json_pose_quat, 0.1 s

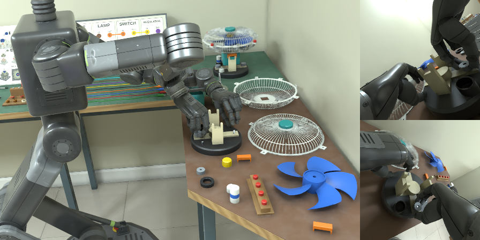R 409 -122 49, 0 0 -100, 60 -80 0, 20, tips 15 28 125, 24 62 126, 7 63 126, -10 40 66, -21 39 59. L 535 -111 51, 12 -61 -78, -15 77 -62, 29, tips 15 -25 124, 24 -69 125, 6 -69 126, -10 -40 66, -21 -39 60. Camera 110 -1194 688, 19 86 -47, 96 -26 -7
{"right": {"position": [0.409, -0.122, 0.049], "rotation": [0.001, 0.949, 0.315, 0.000], "gripper": 0.020, "thumb": [0.015, 0.028, 0.125], "index": [0.024, 0.062, 0.126], "middle": [0.007, 0.063, 0.126], "ring": [-0.010, 0.040, 0.066], "little": [-0.021, 0.039, 0.059]}, "left": {"position": [0.535, -0.111, 0.051], "rotation": [0.031, -0.092, 0.940, -0.328], "gripper": 0.029, "thumb": [0.015, -0.025, 0.124], "index": [0.024, -0.069, 0.125], "middle": [0.006, -0.069, 0.126], "ring": [-0.010, -0.040, 0.066], "little": [-0.021, -0.039, 0.060]}}

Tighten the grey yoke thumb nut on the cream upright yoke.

{"right": {"rotation": [0.000, 0.949, 0.314, 0.000], "gripper": 0.004, "thumb": [0.016, 0.042, 0.121], "index": [0.023, 0.057, 0.124], "middle": [0.006, 0.057, 0.123], "ring": [-0.010, 0.040, 0.064], "little": [-0.021, 0.039, 0.057]}, "left": {"position": [0.535, -0.109, 0.043], "rotation": [0.032, -0.092, 0.941, -0.325], "gripper": 0.045, "thumb": [0.012, -0.009, 0.125], "index": [0.024, -0.069, 0.126], "ring": [-0.010, -0.040, 0.065]}}
